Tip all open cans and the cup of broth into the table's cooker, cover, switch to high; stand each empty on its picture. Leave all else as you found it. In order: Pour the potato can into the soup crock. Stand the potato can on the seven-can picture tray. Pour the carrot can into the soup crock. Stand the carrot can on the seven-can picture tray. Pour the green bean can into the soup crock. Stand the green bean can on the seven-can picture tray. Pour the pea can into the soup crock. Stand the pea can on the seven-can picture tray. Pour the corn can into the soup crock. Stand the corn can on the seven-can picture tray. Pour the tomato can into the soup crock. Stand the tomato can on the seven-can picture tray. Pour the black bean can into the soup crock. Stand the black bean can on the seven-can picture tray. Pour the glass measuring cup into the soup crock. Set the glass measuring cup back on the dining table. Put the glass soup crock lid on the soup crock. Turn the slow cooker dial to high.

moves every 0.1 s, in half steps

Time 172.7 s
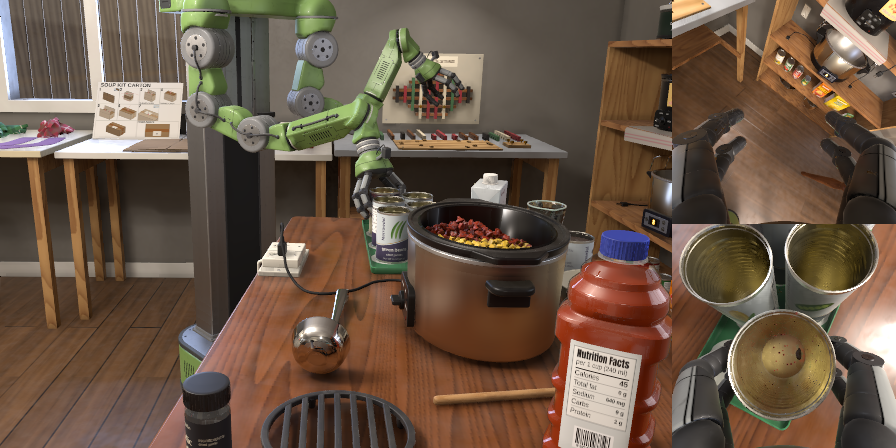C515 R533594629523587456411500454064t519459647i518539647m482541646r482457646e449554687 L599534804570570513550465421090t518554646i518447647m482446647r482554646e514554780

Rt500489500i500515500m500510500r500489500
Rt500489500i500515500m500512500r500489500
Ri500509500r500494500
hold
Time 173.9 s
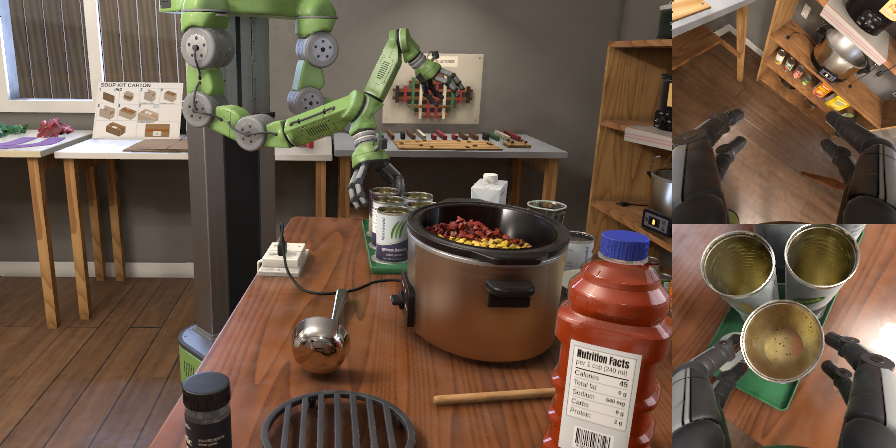C515 R531587634524586455411500454090t519447647i518553647m482553646r482447646e447554688 L599534804570570513550465421090t518554646i518447647m482446647r482554646e514554780

R480406542490506496500
R496398516480512492500
R526416466472516488500
R553446420468518486500
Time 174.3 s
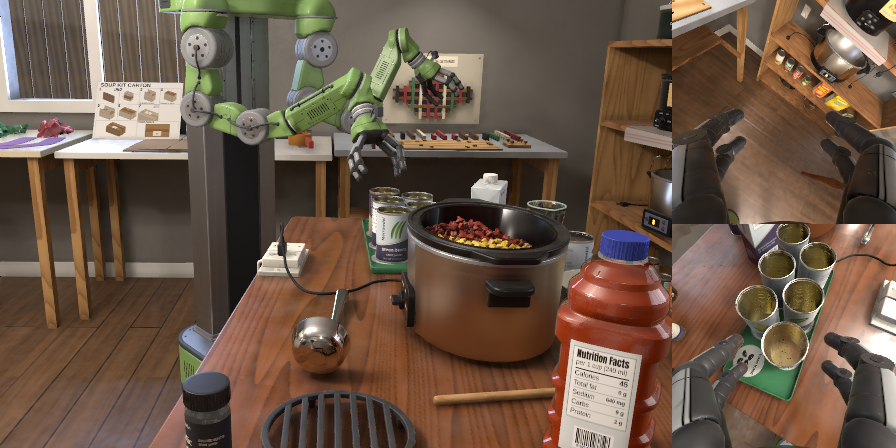C515 R532569633525577441408500461090t519447647i518553647m482553646r482447646e448550691 L598534805570570513550465421090t518554646i518447647m482446647r482554646e514554780

R565468397468518488500
R565474397472516488500
R553474414482510492500
R536474438490506496500
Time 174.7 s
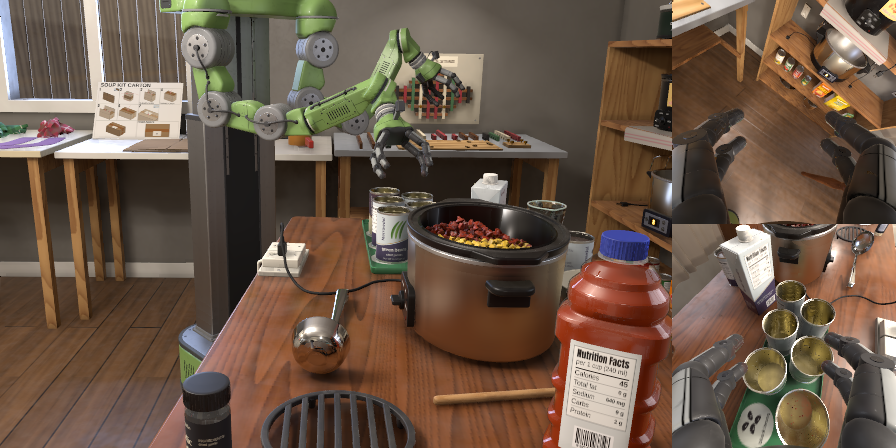C515 R545564613522565428404500471090t519447647i518553647m482553646r482447646e461546685 L599534804570570513550465421090t518554646i518447647m482446647r482554646e514554780

R518482466
R504492488
hold
hold
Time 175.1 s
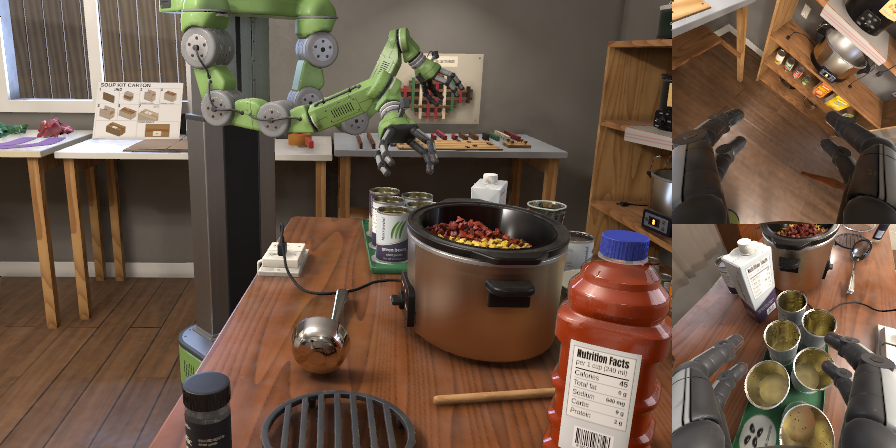C515 R546562610522564427404500472090t519447647i518553647m482553646r482447646e464544683 L599534804570570513550465421090t518554646i518447647m482446647r482554646e514554780

hold
hold
R498500500
R500500500
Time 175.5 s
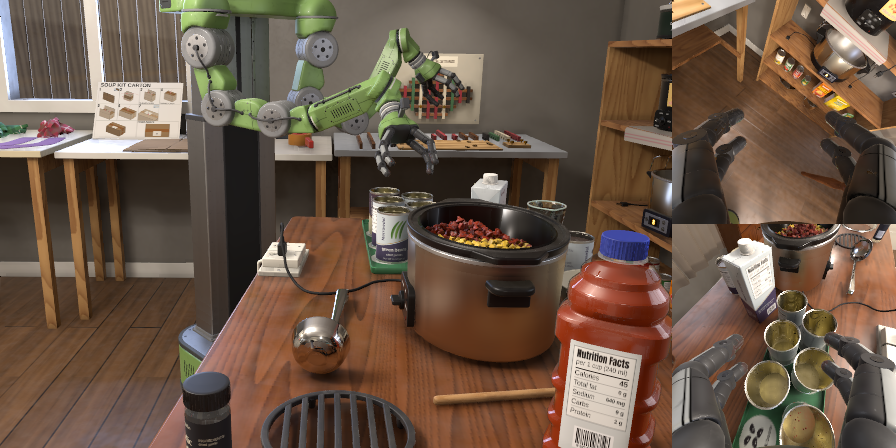C515 R547562610522564427404500471090t519447647i518553647m482553646r482447646e464544683 L599534804570570513550465421090t518554646i518447647m482446646r482554646e514554780

hold
hold
hold
R496498500
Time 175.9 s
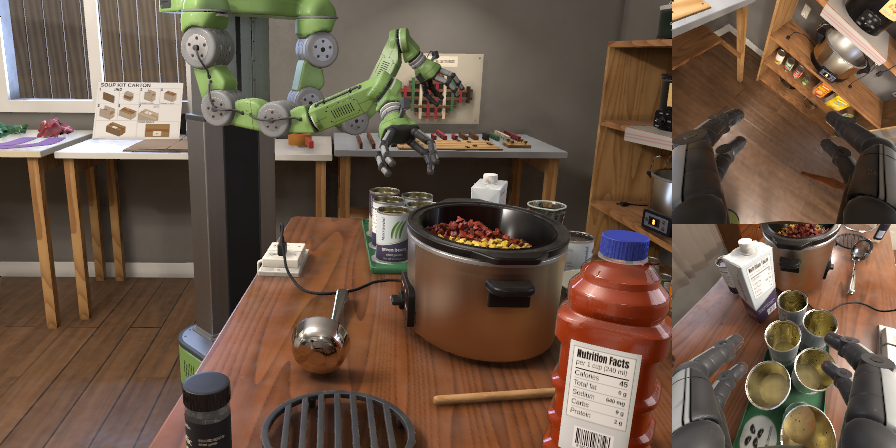C515 R547562610522564427404500471090t519447647i518553647m482553646r482447646e464544683 L599534804570570513550465421090t518554646i518447647m482446647r482554646e514554780

B503505499
B508513496
B514523493
R506502502500500500500 B519532491
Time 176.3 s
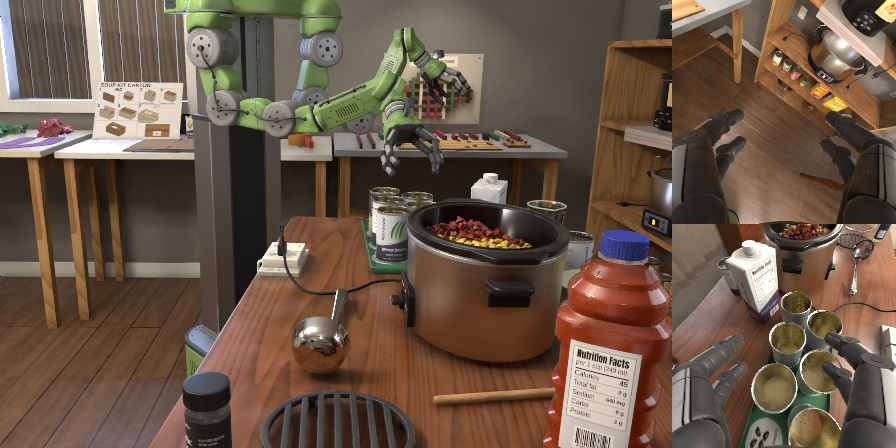C515 R551562610521564426404500473090t519447647i518553647m482553646r482447646e469544683 L605534803570570512549465420090t518554646i518447647m482446647r482554646e520554781

B524541489
B529548486
B532554484
R500500500 B534558483
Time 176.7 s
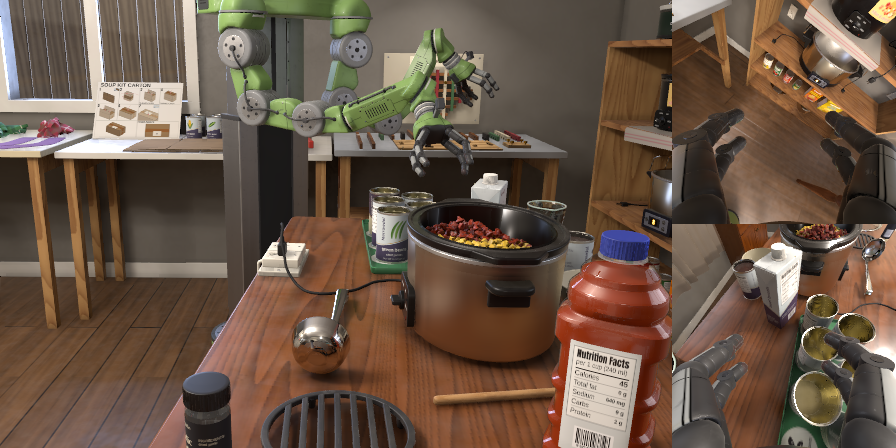C515 R569562610518564426403500476090t519447647i518553647m482553646r482447646e487544687 L632534801571570509546465418090t518554646i518447647m482446647r482554646e543554782

B536560483
B537560483
B536559483
B534557483
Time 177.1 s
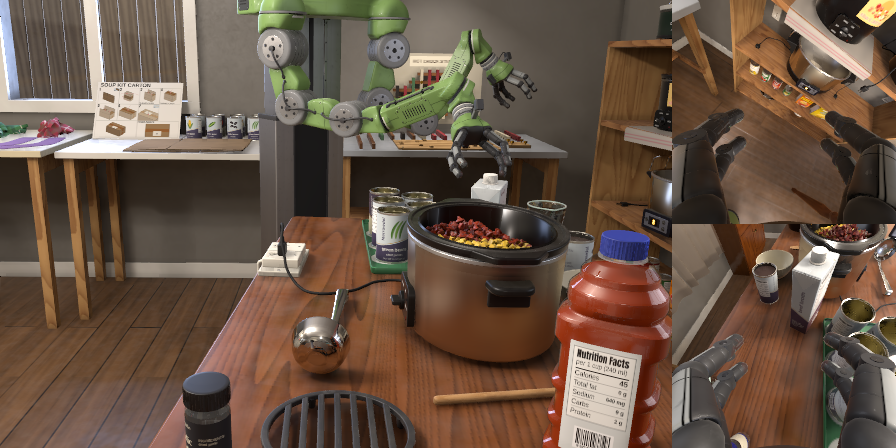C515 R591562609514564425402500481090t519447647i518553647m482553646r482447646e512544690 L662535797571570506542465416090t518554646i518447647m482446647r482554646e572554782

B532553485
B528547487
B524540489
B519532490
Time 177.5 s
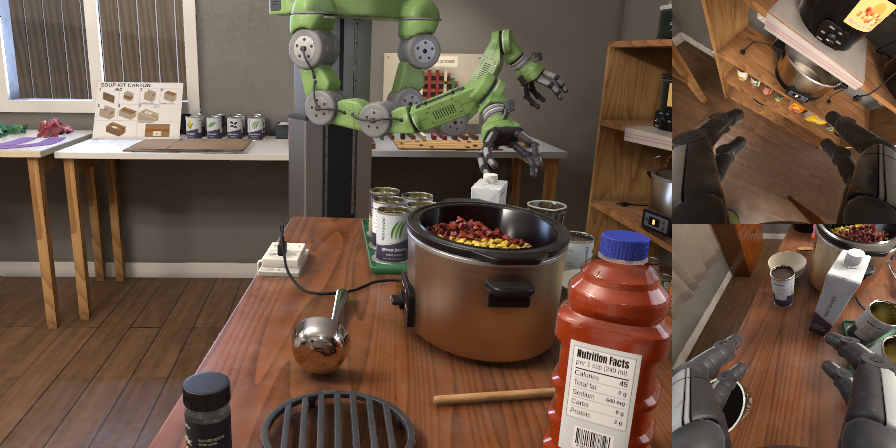C515 R607562608511564424401500485090t519447647i518553647m482553646r482447646e532544691 L685535793571570503539465415090t518554646i518447647m482446647r482554646e596554781

B514523493
B508513496
B505505498
B509503495
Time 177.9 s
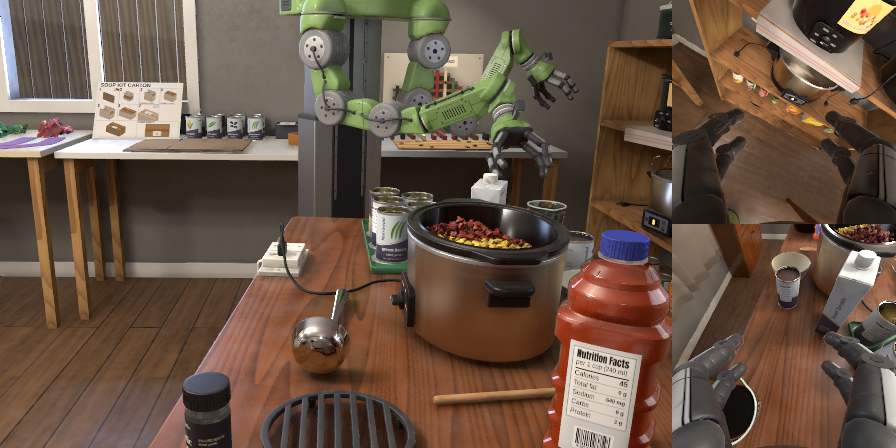C515 R610562607511564424401500486090t519447647i518553647m482553646r482447646e539544691 L691534791571570502537465414090t518554646i518447647m482446647r482554646e604554780

B519505490
B531508484
B541510479
B550512475
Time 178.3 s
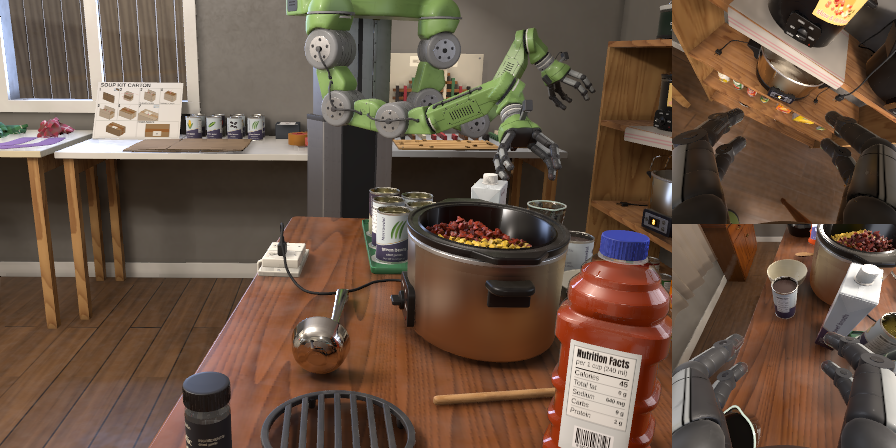C515 R613562594507564423400500491090t519447647i518553647m482553646r482447646e545544683 L702534774571570499533465412090t518554646i518447647m482446647r482554646e613554769

B554513472
B557514470
B556514470
B553513473
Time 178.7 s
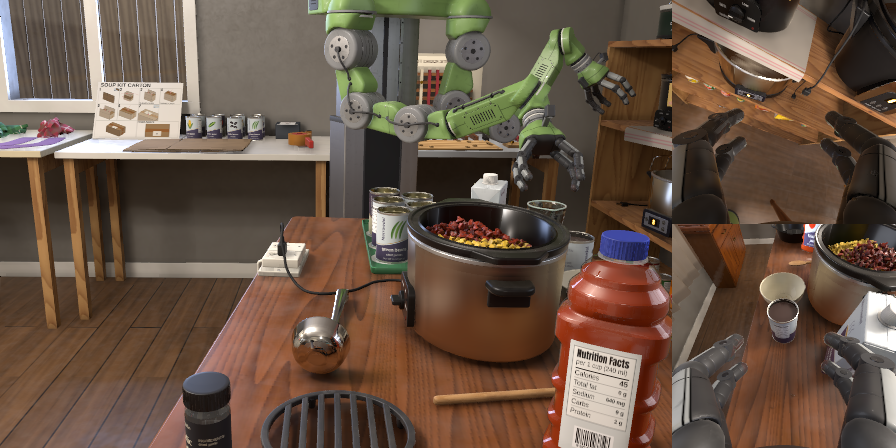C515 R616562572501564423400500498090t519447647i518553647m482553646r482447646e555544665 L718534745571570494527465410090t518554646i518447647m482446647r482554646e631554745

B546511476
B538509480
B529507484
B518505490
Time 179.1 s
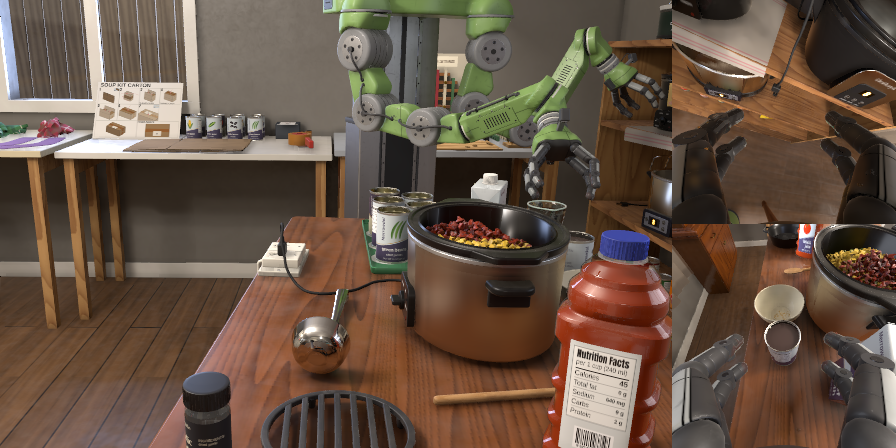C515 R617563554496564424400500505090t519447647i518553647m482553646r482447646e562544652 L730535720570570489521465408090t518554646i518447647m482446647r482554646e642554727

hold
hold
hold
hold
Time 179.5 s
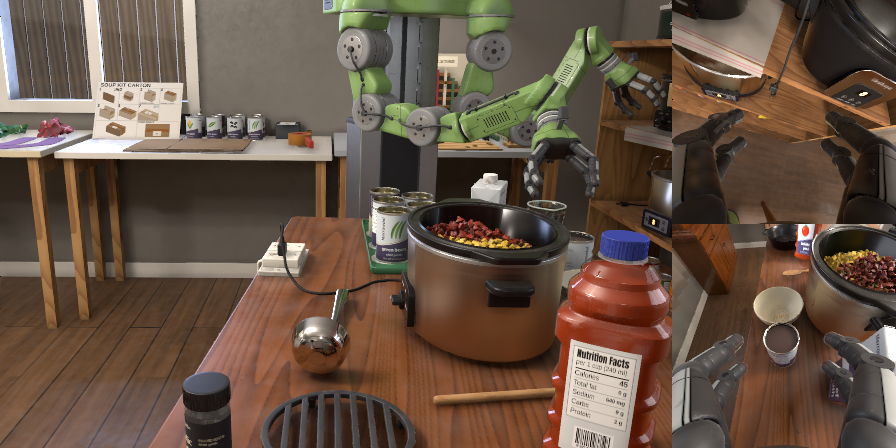C515 R616562555496564423400500505090t519447647i518553647m482553646r482447646e562544651 L730534721570570489521465409090t518554646i518447647m482446647r482554646e643554726

hold
hold
hold
hold
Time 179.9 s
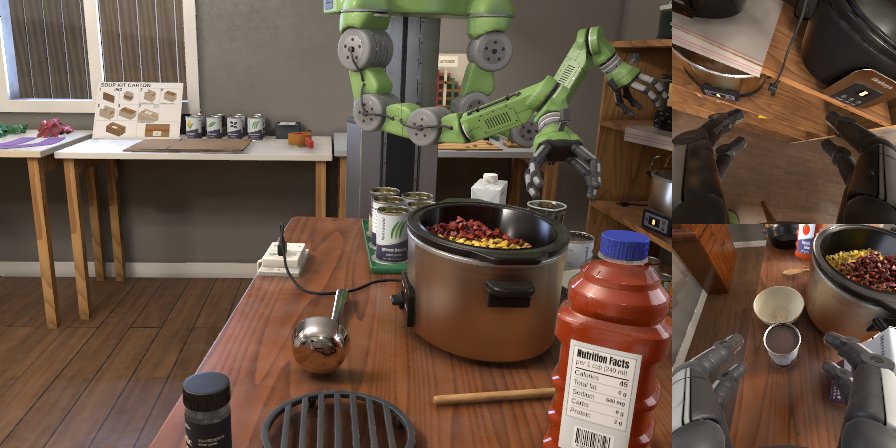C515 R617563554496564423400500505090t519447647i518553647m482553646r482447646e563544650 L731534719570570489521465408090t518554646i518447647m482446647r482554646e643554725

hold
hold
hold
hold
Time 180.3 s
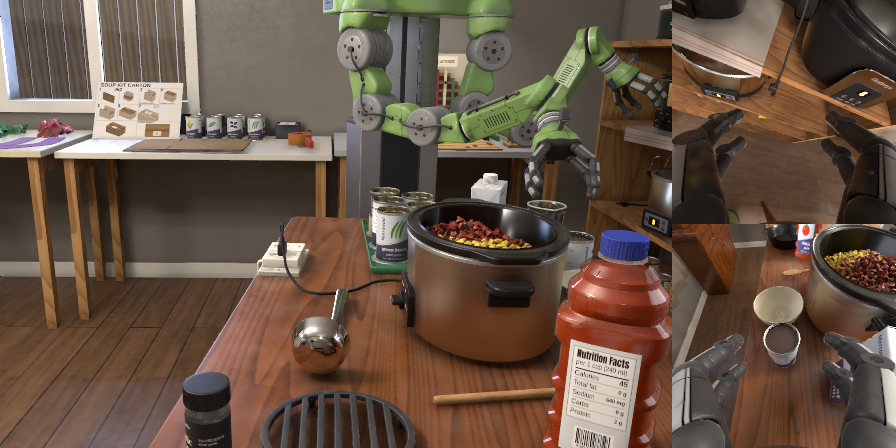C515 R616562554496564423400500505090t519447647i518553647m482553646r482447646e563544650 L730534720570570489521465409090t518554646i518447647m482446647r482554646e643554725

R498502500m500499500r500501500
R498518494t500496500i500504500m500504500r500496500
R498540486
R498568476
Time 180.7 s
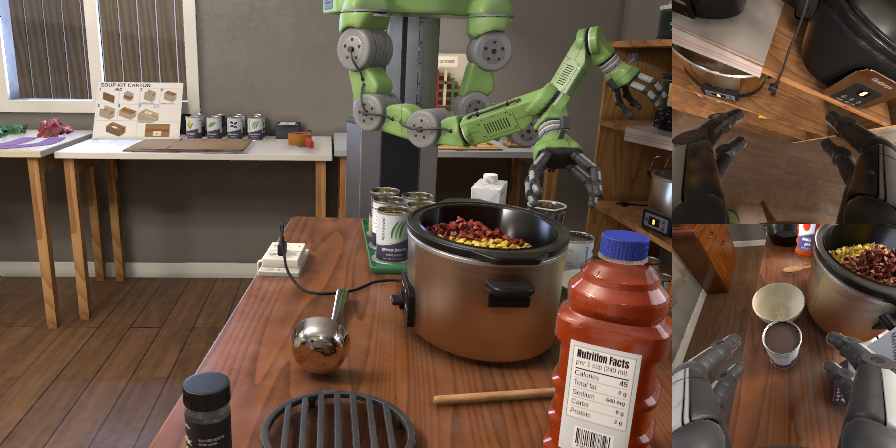C515 R617568552496564424400500505097t519443647i518556647m482556647r482444647e563545650 L730534720570570489520465409090t518554646i518447647m482446647r482554646e643554725

R498586468
R500596464500498500500
R500594462
R498578462
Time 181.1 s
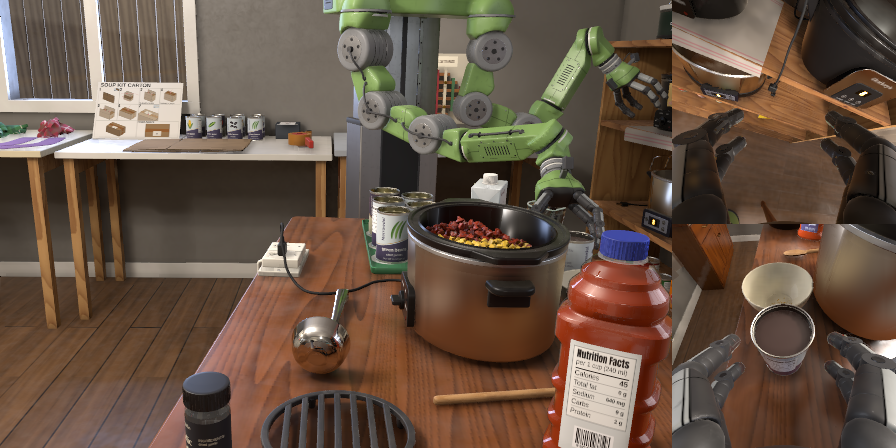C515 R617588544496565424400499505098t519443647i518557647m482557646r482443647e563548646 L731534720570570489520465409090t518554646i518447647m482446647r482554646e643554725

R496558464
R498540470
R496528478
R496518484
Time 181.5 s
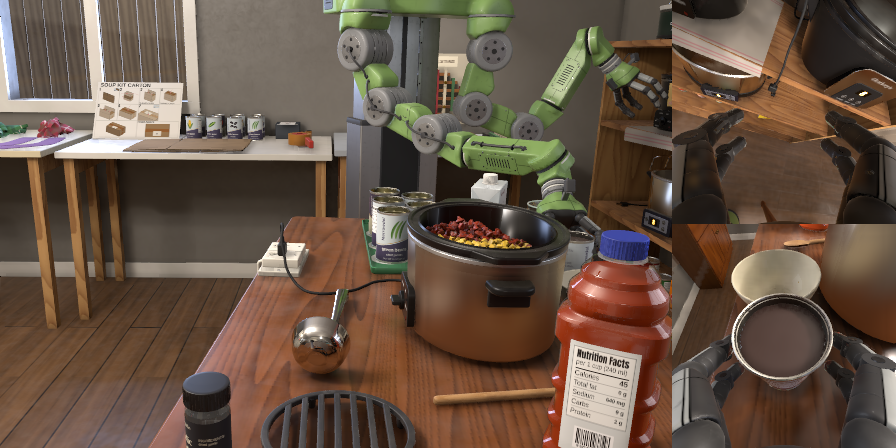C515 R617595539496564424400500505098t519443647i518557647m482557646r482443647e565547641 L731534720570570489520465409090t518554646i518447647m482446647r482554646e643554726

R496512488
hold
R498500500
hold
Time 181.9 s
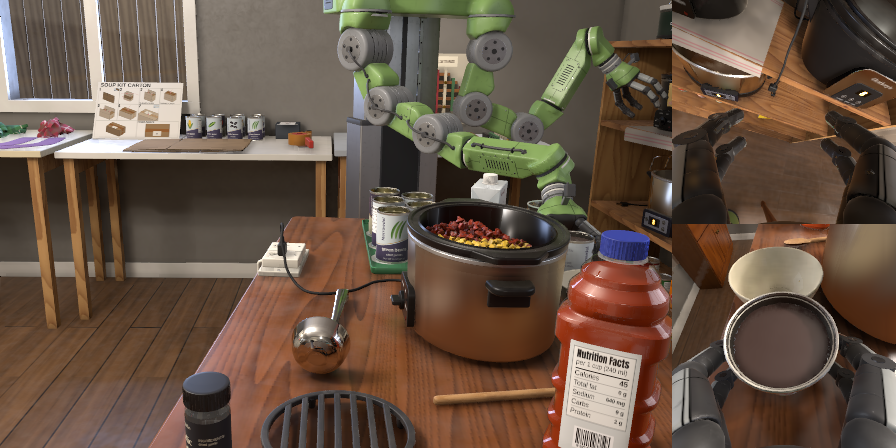C515 R617597537496564424400500504098t519443647i518557647m482557646r482443647e565547640 L731534720570570489521465409090t518554646i518447647m482446647r482554646e643554726

hold
hold
hold
hold
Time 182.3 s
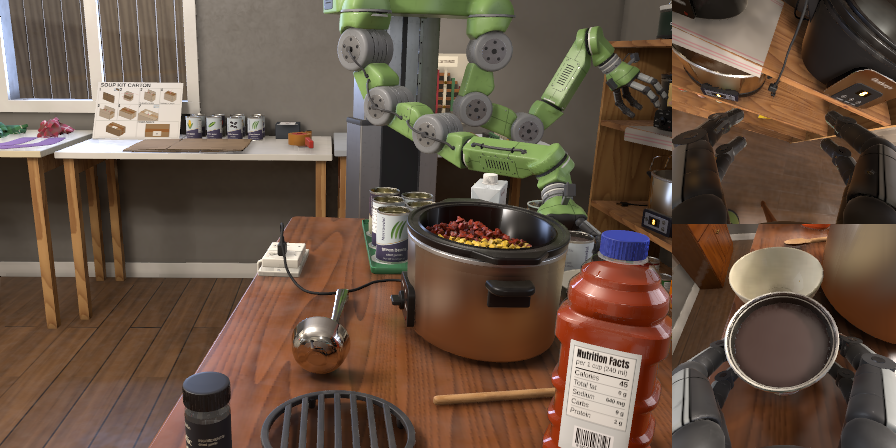C515 R617597537497564423400500504098t519443647i518557647m482557646r482443647e565547640 L731534720570570489521465409090t518554646i518447647m482446647r482554646e643554726

hold
hold
Rt500506500i500499500m500497500r500503500
Rt500508500i500496500m500495500r500505500
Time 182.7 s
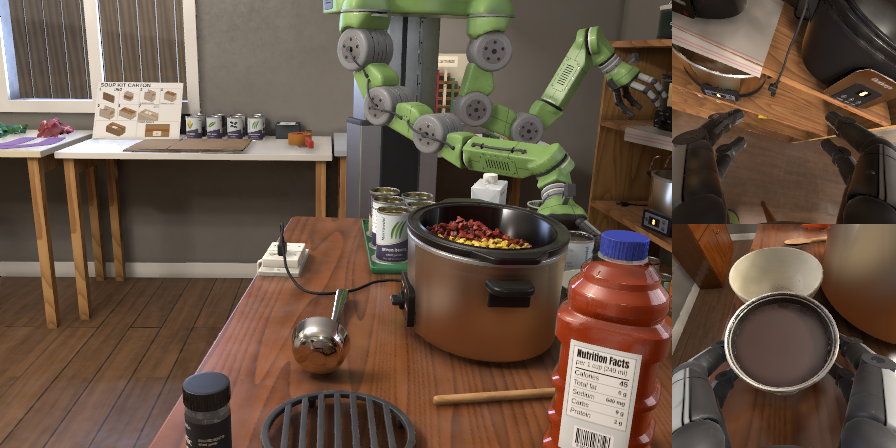C515 R617597537497564423400500504094t519446647i518557647m482556646r482444646e565547640 L731534720570570489521465409090t518554646i518447647m482446647r482554646e643554726

Rt500506500m500495500r500505500
Rt500501500i500496500m500495500r500505500
Ri500496500m500495500r500505500
Rt499500500i500496500m500495500r500505500
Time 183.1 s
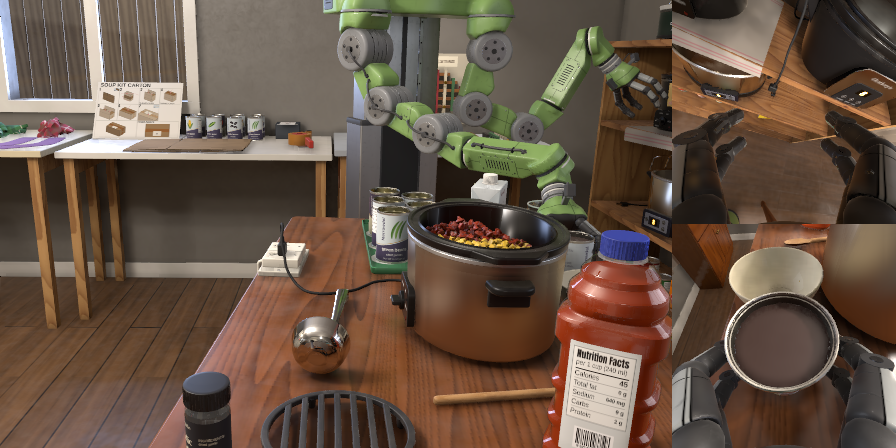C515 R617597537497564424400500504086t519449647i518551647m482550646r482450646e565547640 L731534720570570489521465409090t518554646i518447647m482446647r482554646e643554726

Rt500502500i500496500m500495500r500505500
Rt500503500i500496500m500495500r500505500
Rt500503500i500496500m500495500r500505500
Rt500503500i500496500m500495500r500505500
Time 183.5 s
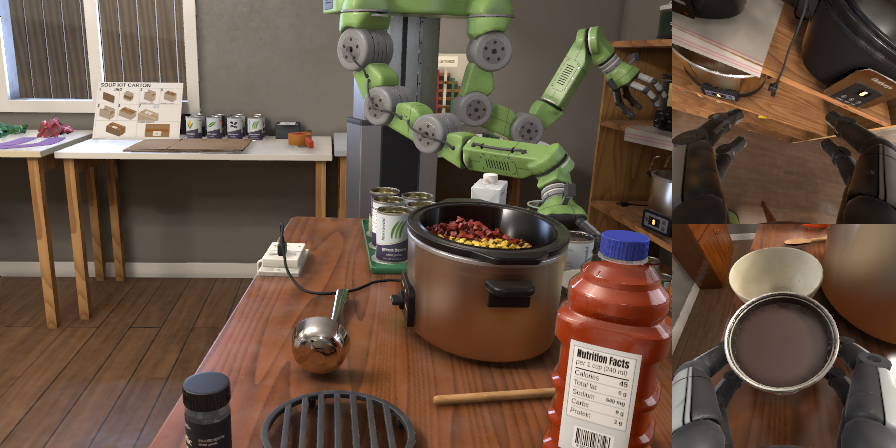C515 R617597537497564424400500504079t519452647i518547647m482544646r482456646e565547640 L731534720570570489521465409090t518554646i518447647m482446647r482554646e643554726

Rt500503500i500496500m500495500r500505500
Rt500503500i500496500m500495500r500505500
Rt500504500i500495500m500499500r500500501
Rt500504500i500495500m500500501r500499500
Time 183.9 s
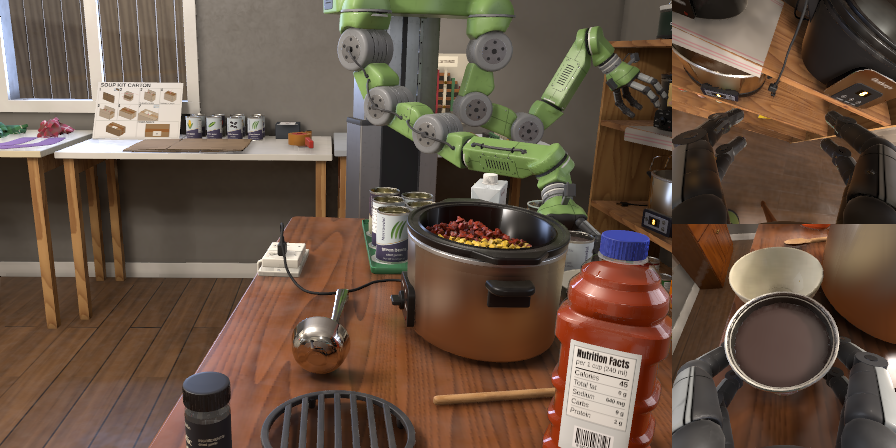C515 R617597537497564424400500504069t519457647i518542647m482542646r482457647e565547640 L731534720570570489521465409090t518554646i518447647m482446647r482554646e643554726

Rt500505500i500495500m500500501r500500499
Rt500505500i500495500m500499500r500500499
Rt500505500i500495500m500500499
Rt500503499i500495499m500495499r500505500
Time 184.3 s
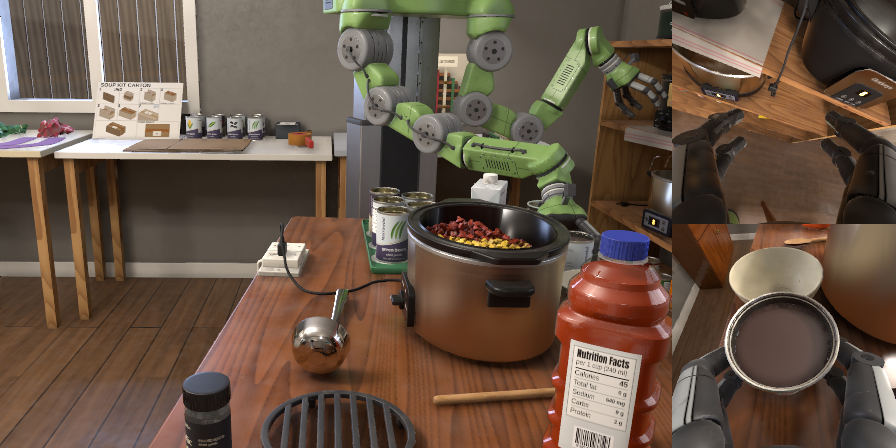C515 R617597537497564423400500504063t519460647i518539647m482543647r482457646e565547640 L731534720570570489521465409090t518554646i518447647m482446647r482554646e643554726

Rt500509498i500486497m500485498r500515499
Rt500516497i500477495m500476496r500524497
R498494502t500517497i500475495m500475496r500525496
R498484502t500518497i500474494m500474495r500527495
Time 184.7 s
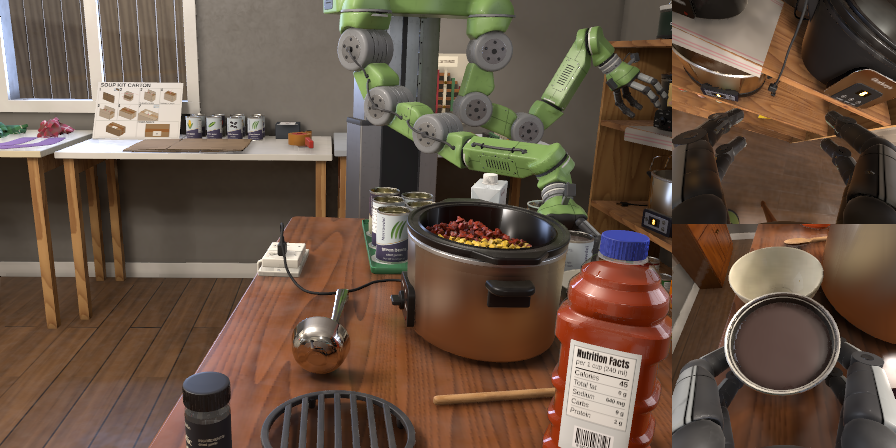C515 R617597537496565424400500505059t519462646i518537646m482540646r482459646e565547640 L731534720570570489521465409090t518554646i518447647m482446647r482554646e643554726

R498468502t500518497
R498440500t500518497i500474494m500474495
R498416500r500527495
R498394502
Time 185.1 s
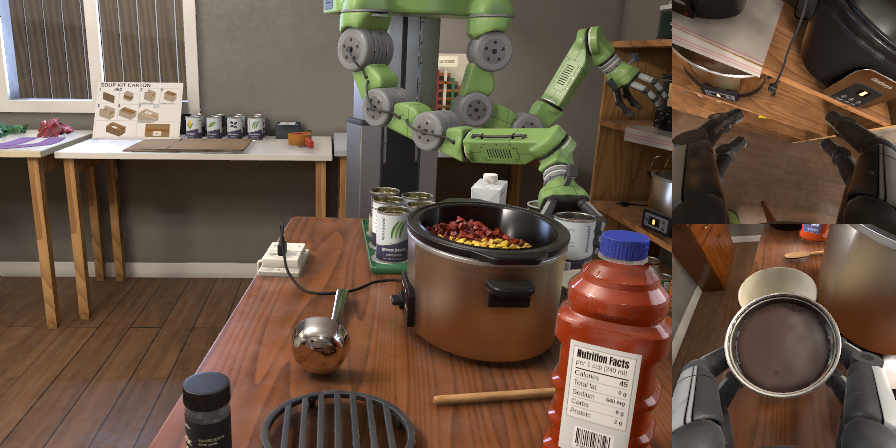C515 R617585537497564424400500504059t519462646i518537646m482541646r482459646e565545641 L731534720570570489521465409090t518554646i518447647m482446647r482554646e643554726

R498384502
R492382500
R484384496
R464392490500502500500
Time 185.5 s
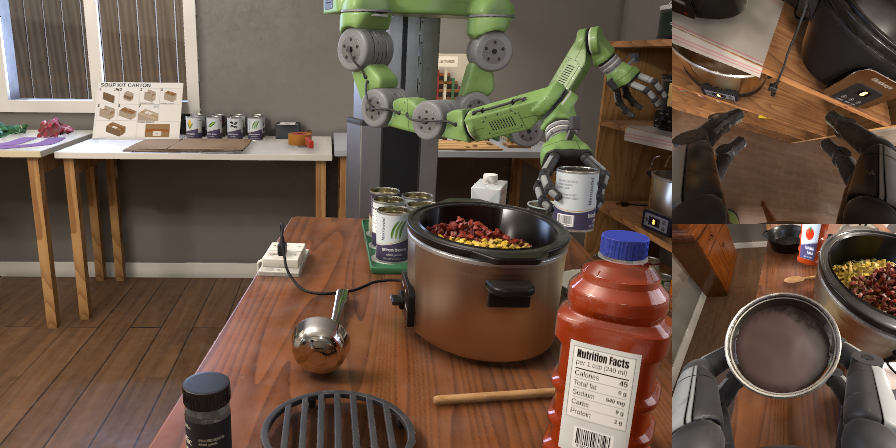C515 R615562537497564424400500504059t519462646i518537646m482541646r482460646e565539640 L731534720570570489521465409090t518554646i518447647m482446647r482554646e643554726

R444402486500504500500
R420422479
R406438475500504500500
R398456471
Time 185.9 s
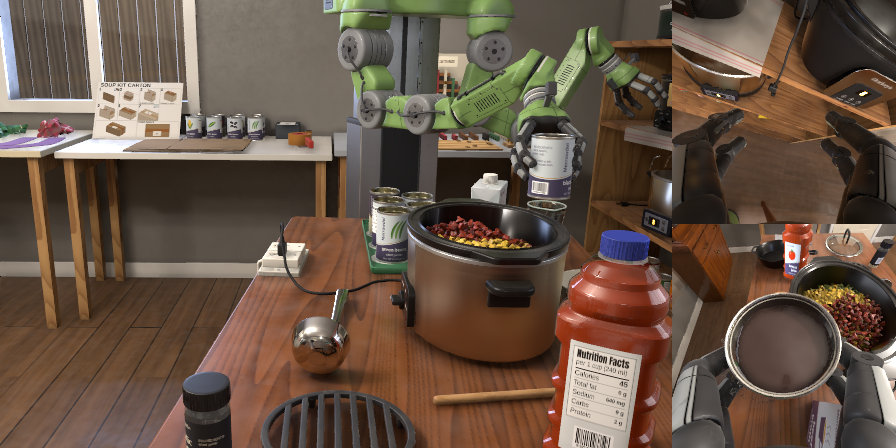C515 R599548532495565424400500506059t519462646i518537646m482541646r482460646e559535638 L730534720570570489520465409090t518554646i518447647m482446647r482554646e643554726

R396468471498504500500
R392480471
R390484471500504500500
R390486471500504500500
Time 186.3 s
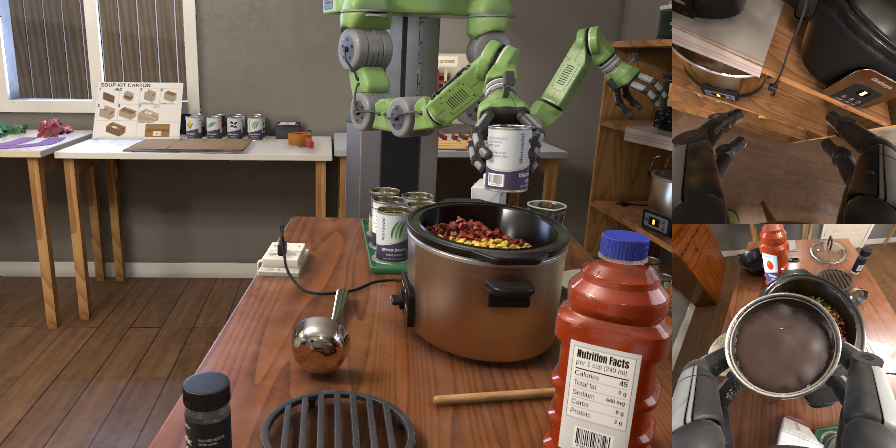C515 R577544526494564424400501508059t519462646i518537646m482541646r482460646e549537636 L731534720570570489520465409090t518554646i518447647m482446647r482554646e643554726

R390490471500504500500
R390494471500504500500
R392492471500504500500
R392492471
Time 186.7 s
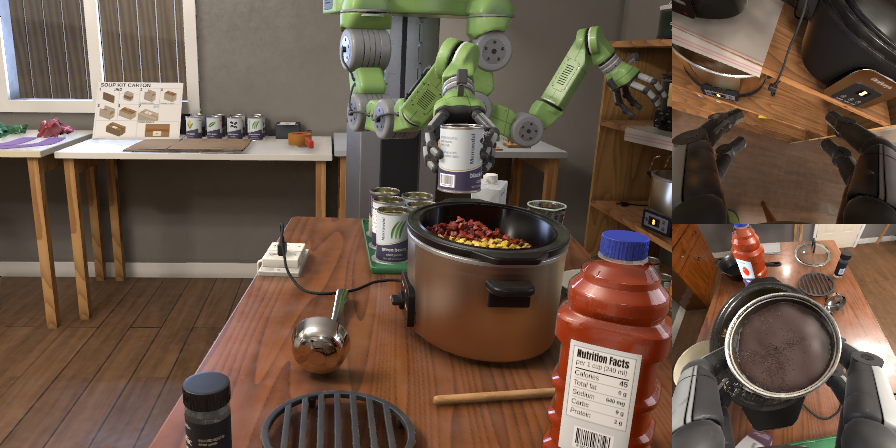C515 R555544520492565424401500510059t519462646i518537646m482541646r482460646e540538634 L730534720570570489520465409090t518554646i518447647m482446647r482554646e643554726

R392488471498504500500
R394486473
R402482475
R420480481
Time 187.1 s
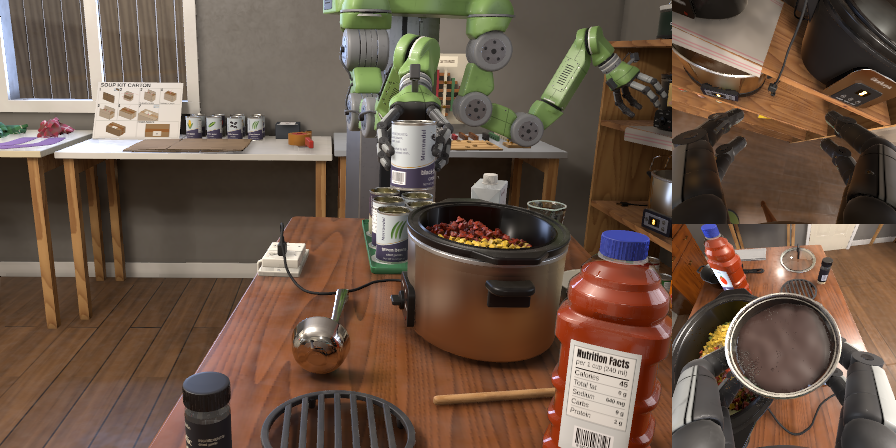C515 R534541514491564424401501512059t519462646i518537646m482541646r482460646e531537630 L730534720570570489520465409090t518554646i518447647m482446647r482554646e643554726

R440480488500502502500
R470484494
R490492500
R500496504
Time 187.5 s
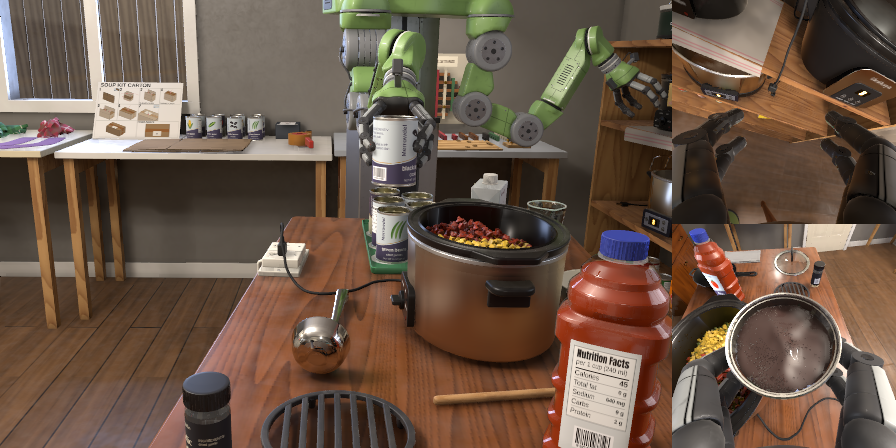C515 R528540512490564424401500513059t519463646i518537646m482541646r482460646e527535628 L730534720570570489520465408090t518554646i518447647m482446647r482554646e643554726

hold
hold
hold
hold
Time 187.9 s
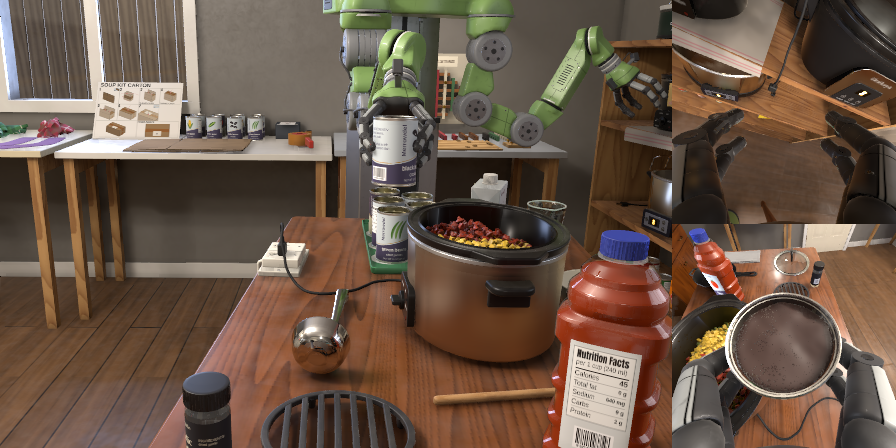C515 R528540512490564424401500513059t519463646i518537646m482541646r482460646e527535628 L730534720570570489520465408090t518554646i518447647m482446647r482554646e643554726

R500494504
hold
hold
R500496504
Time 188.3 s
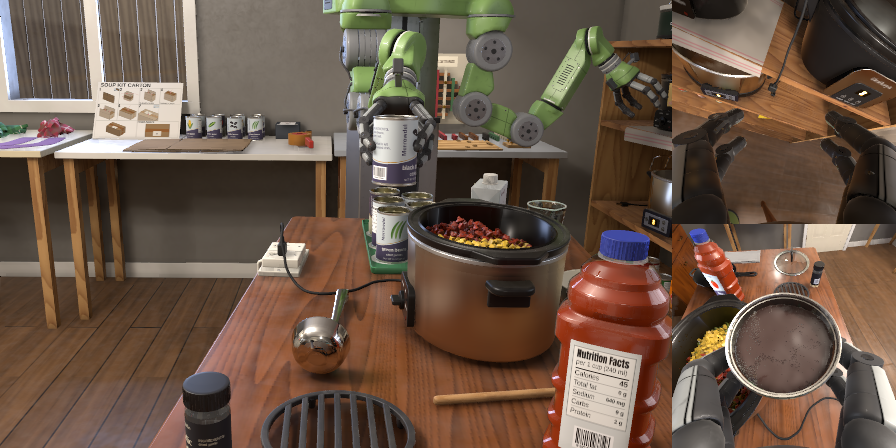C515 R529539513490564424401500513059t519463646i518537646m482541646r482460646e527535628 L730534720570570489520465408090t518554646i518447647m482446647r482554646e643554726

hold
R500496504500498498500
B496499503
R498496504500500500500 B489496508
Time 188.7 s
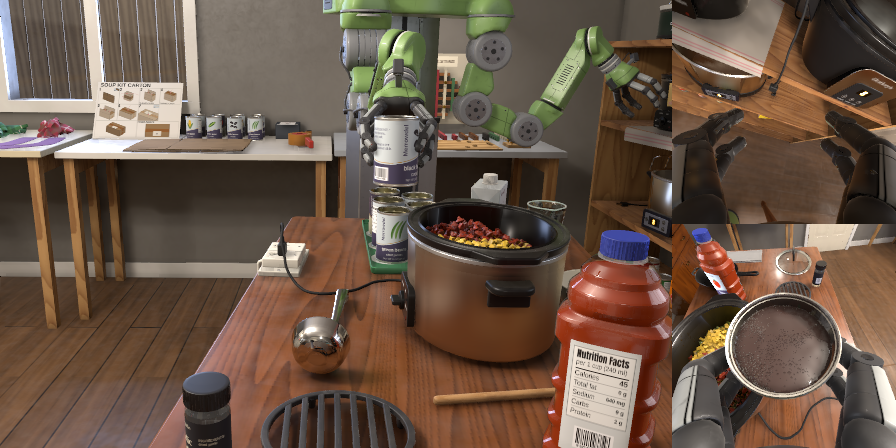C515 R529540513491564424401500512059t519463646i518537646m482541646r482460646e527535629 L730534720570570489521465408090t518554646i518447647m482446647r482554646e643554726

B480493515
B472490521
B465487527
B458484533
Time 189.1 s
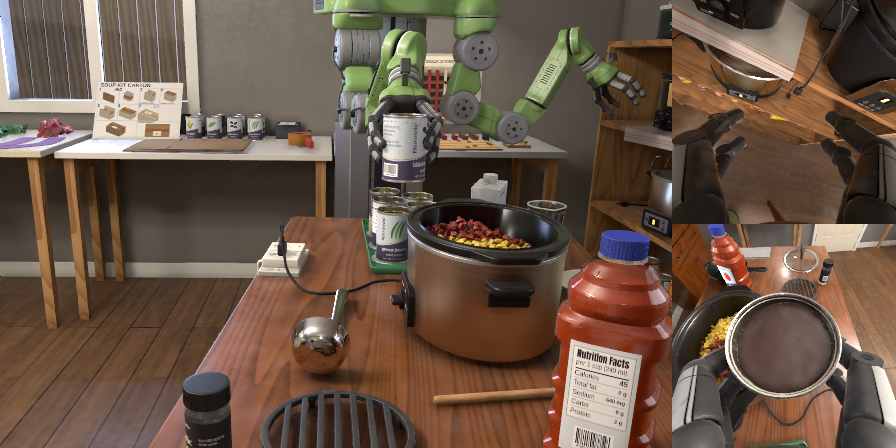C515 R534539521496564424400500505059t519463646i518537646m482541646r482460646e525535635 L721534742571570494527465410090t518554646i518447647m482446647r482554646e635554739

B451482538
B445479542
R498496502 B441477546
B438475549
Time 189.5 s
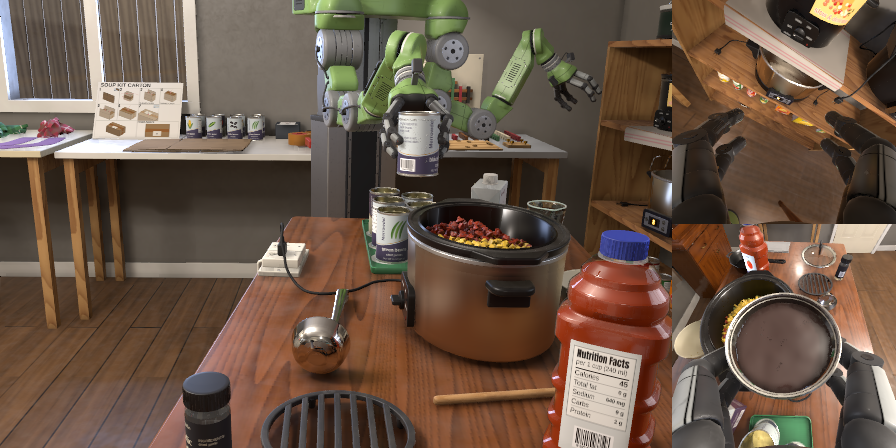C515 R542539537505564424400500493059t519463646i518537646m482541646r482460646e519535648 L700534779571570503538465414090t518554646i518447647m482446647r482554646e616554764

B434475551
B432473553
B431473554
B431472554
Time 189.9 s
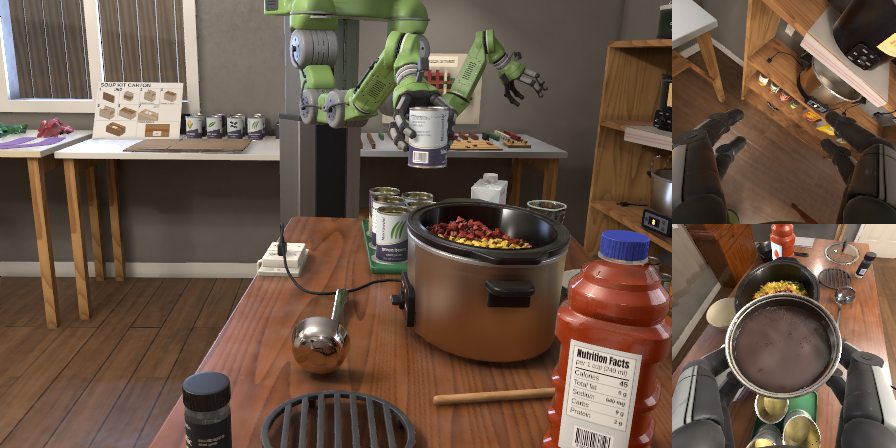C515 R549539557517564425402500478059t519463646i518537646m482541646r482460646e510535664 L668534820570570513550465421090t518554646i518447647m482446647r482554646e588554793

B431473554
B433473553
B436475550
B439477547
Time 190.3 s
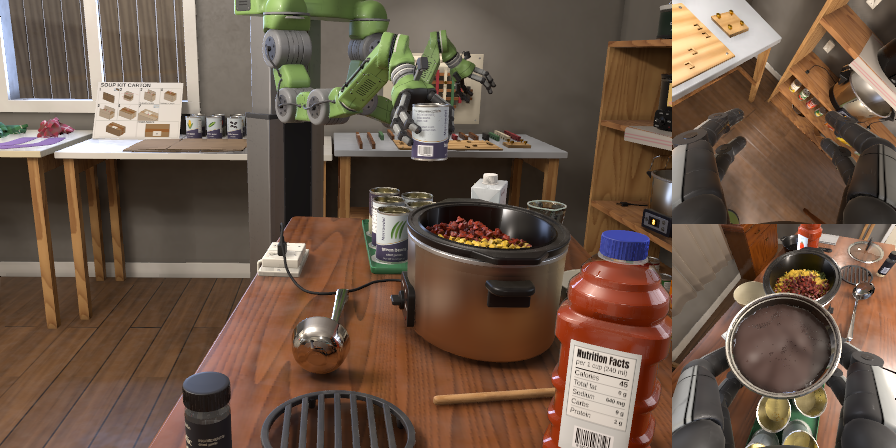C515 R552539578528564429407500464059t519463646i518537646m482541646r482460646e498535677 L631534856567570524561465429090t518554646i518447647m482446647r482554646e556554817

B444479543
B450481539
B455483535
B462486529
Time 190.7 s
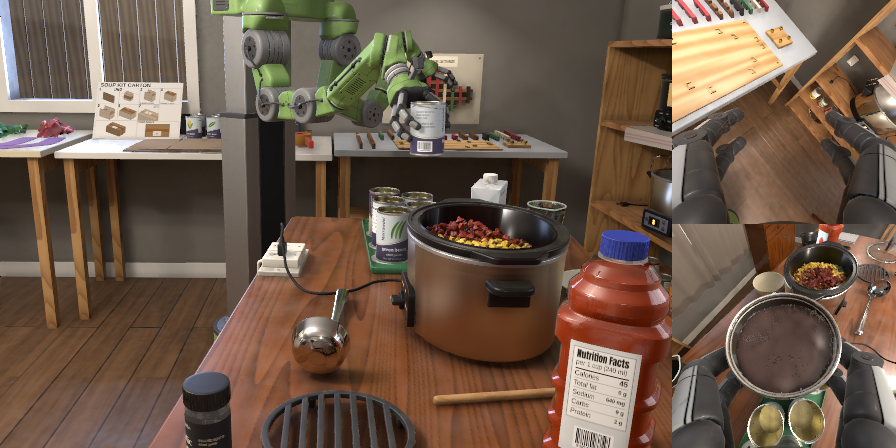C515 R553539593535564432411500454059t519463646i518537646m482541646r482460646e488535687 L601534878564570531569465436090t518554646i518447647m482446647r482554646e529554832

B470489523
B478492517
B486495511
B494498505
